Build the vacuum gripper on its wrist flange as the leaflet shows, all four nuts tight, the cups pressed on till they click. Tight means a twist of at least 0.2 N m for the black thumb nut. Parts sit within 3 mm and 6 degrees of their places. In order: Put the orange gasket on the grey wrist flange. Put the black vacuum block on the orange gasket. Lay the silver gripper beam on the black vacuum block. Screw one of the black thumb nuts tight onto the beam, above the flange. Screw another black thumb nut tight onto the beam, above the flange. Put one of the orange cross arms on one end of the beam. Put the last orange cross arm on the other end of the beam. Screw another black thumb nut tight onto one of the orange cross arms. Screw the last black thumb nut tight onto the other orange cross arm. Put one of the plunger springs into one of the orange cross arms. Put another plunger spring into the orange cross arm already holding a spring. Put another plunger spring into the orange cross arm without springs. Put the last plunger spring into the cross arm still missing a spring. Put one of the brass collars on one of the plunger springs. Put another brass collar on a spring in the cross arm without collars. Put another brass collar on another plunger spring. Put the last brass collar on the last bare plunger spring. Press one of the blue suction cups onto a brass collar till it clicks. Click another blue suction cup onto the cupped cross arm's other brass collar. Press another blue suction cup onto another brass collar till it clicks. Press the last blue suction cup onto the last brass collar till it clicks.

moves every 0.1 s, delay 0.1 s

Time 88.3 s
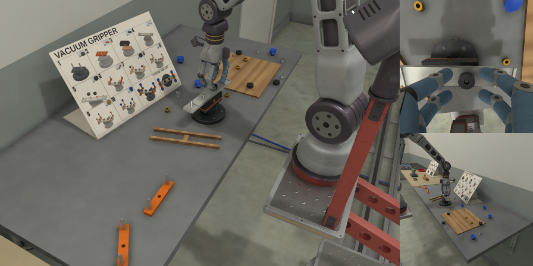C540 R510654502500600500555500583037t518474646i518527647m482526647r482471646e566534452

R513486513500481500500
R524492522500469500500
R533498530500458500500
R536505533500452500500
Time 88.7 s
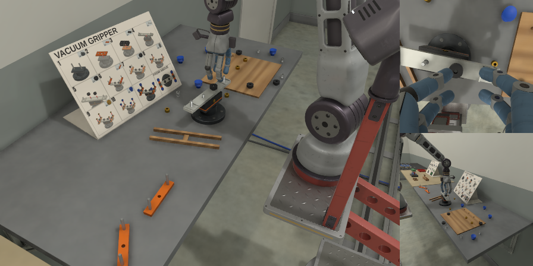C540 R515648507500600500531500595036t518474646i518526647m482526647r482474646e570532451

R535509532500451500500
R534515531500450499500
R533521530500449499500
R532527530501448499500
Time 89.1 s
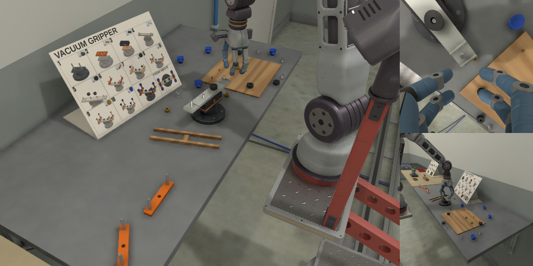C540 R530652521499600499462500592036t518474646i518526647m482526647r482474646e572533458

R532530530501448500500
R529528526500453500500
R522522520500463500500
R513514512501476499500
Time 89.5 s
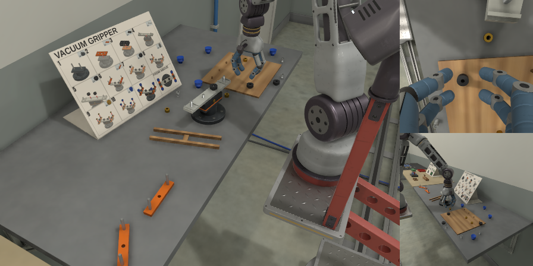C540 R543664533500600499410500543036t518474646i518526647m482526647r482474646e572537470

R506506505501489499500
hold
hold
hold
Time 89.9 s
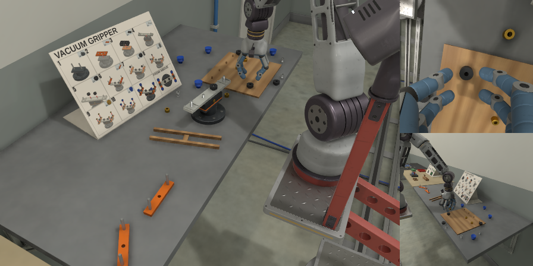C540 R547667536500600500403500522036t518474646i518526647m482526647r482474646e572539474

R500508500t500503500i500496500m500496500r500503500
R500515501t500505500i500495500m500494500r500504500
R500519500i500495500r500504500
R501517500t500505500i500495500m500494500r500504500
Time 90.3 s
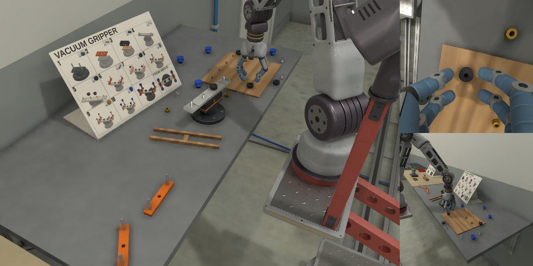C540 R547670537500600500403500523031t518476646i518523647m482524647r482476646e572540476

R500515500t500505500i500495500m500494500r500504500
R500513500i500495500m500494500r500504500
R500509500t500505500i500495500m500494500r500504500
R500506500t500505500i500495500m500494500r500504500
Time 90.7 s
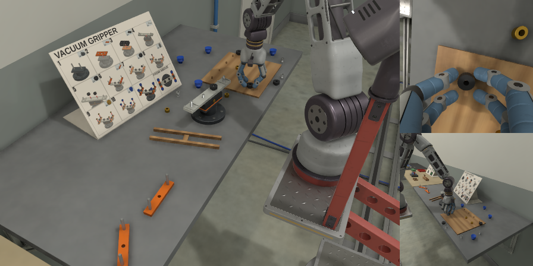C540 R547677537500600500403500523019t518482646i518518647m482517647r482480646e570542480

Ri500495500m500494500r500504500
Rt500505500i500495500m500494500r500504500
Rt500504500i500494499m500494499r500504500
Rt500505500i500494499m500494499r500504500
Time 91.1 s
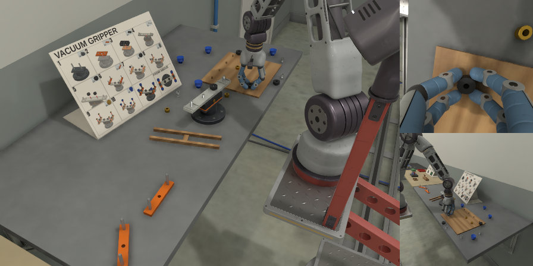C540 R547679537500600500403500523010t518487646i518513647m482511647r482484646e569543481

Rt500505500i500495500r500504500
Rt500505500i500496500m500497500r500505500
Rt500505500i500496500r500505500
Rr500505500
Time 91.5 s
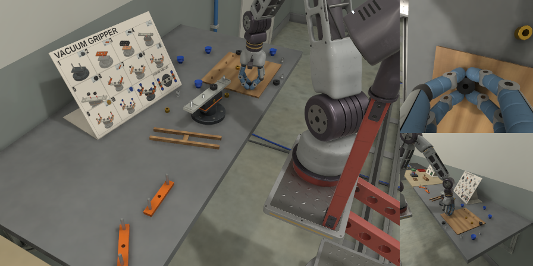C540 R547678537500600500403500523000t519492647i518508647m482506647r482489647e569543481

R500499500r500505500
R500497500t500505498i500494498m500494498r500504498
R500493500t500508496i500489495m500490495r500509496
R500488500t500511495i500485493m500486493r500512494
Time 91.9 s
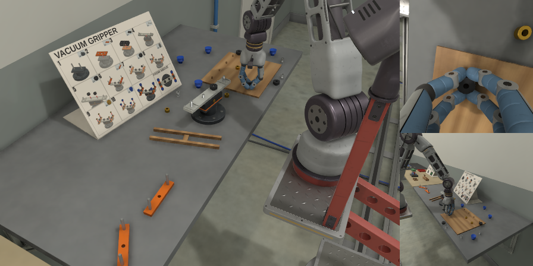C540 R547678537500600500403500523000t519494648i518507648m482506647r482492647e570543480

R500483500t499512494i500482492m500484492r500515493
R500480500t499513494i500481491m500482491r500517492
R500481500t499509495i500486493m500485492r500515493
R500485500t499508496i500487494m500489495r500511495
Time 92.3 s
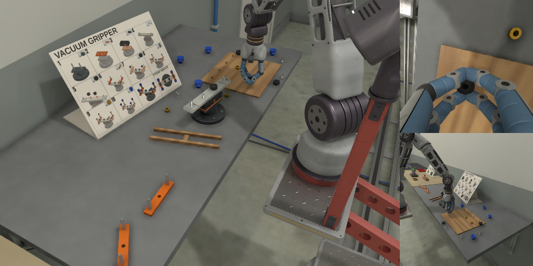C540 R547671537500600500403500523000t519497646i518504647m482502646r482494646e571540476

R500492500t499507496i500488494m500491495r500509495
Rt499509496i500486493m500489494r500512494
hold
Rt499511495i500484491m500486493r500514493
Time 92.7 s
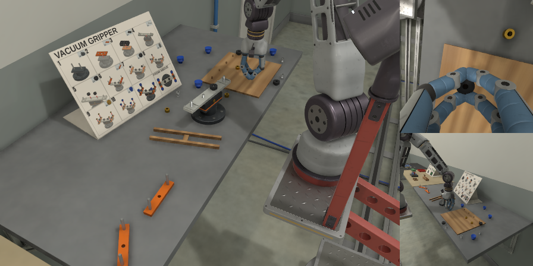C540 R547667536500600500403500523000t519497646i518504647m482501645r482495645e572539474

Rt499509496i500486493m500489495r500512495
Rt499508496i500488494m500490495r500510495
R500495500i500489495m500491496r500509496
R498486498t499506496i500490495m500493496r500508496
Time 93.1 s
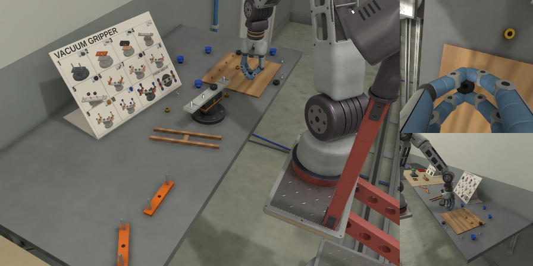C540 R547667537500600500403500523000t519497646i518504646m482501645r482495646e572539474

R493478493500491500500t499508496i500488494m500491495r500510495
R485475485500476500500i500486494m500490495r500512495
R477476478500463500500t499511495i500483492m500486493r500515493
R472480472500456500500t499510495i500484492m500487494r500514494
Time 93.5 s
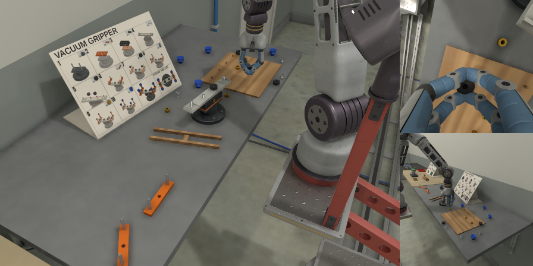C540 R544659533500600500400500507000t519497646i518504646m482501645r482495646e573536467

R470484469499453500500t499507497i500489495m500492496r500509496
R469485469499452500500t499506497i500490495m500493496r500507496
R468486469499452500500i500491495
R468488468499452500500i500490495r500508496
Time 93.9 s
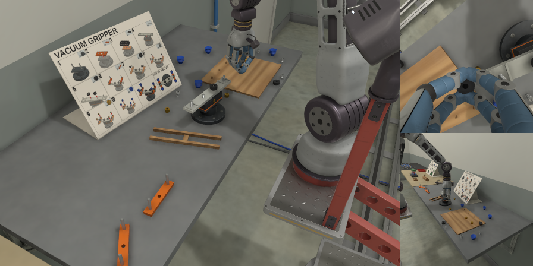C540 R532652521500600500417500443000t519497646i518504647m482501645r482495646e573533457

R468491468499452500500t499509495i500485492m500489494r500512494
R468493468500452501500t499510494i500483491m500487493r500514493
R467495467500452501500t499510495
R467497467499452500500t499511495r500515493
